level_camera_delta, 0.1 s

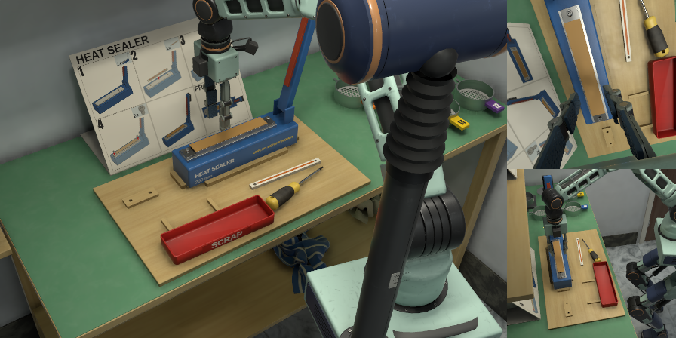R -65 889 1186, 1 100 0, 56 -1 -83, 44. Camera 1806, 1 66 75, 100 -2 0

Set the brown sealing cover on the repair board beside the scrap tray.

R501504502500500500500
